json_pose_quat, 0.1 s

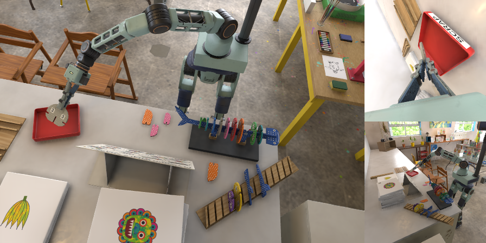R 492 -651 107, 77 -32 -56, -52 20 -83, 5. Base. Camera 1120 -94 1100, -55 -1 -83, -15 98 9
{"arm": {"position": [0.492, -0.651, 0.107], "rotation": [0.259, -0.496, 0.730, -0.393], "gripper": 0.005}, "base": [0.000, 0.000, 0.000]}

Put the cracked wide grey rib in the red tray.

{"arm": {"position": [0.491, -0.651, 0.104], "rotation": [0.261, -0.495, 0.730, -0.393], "gripper": 0.000}}
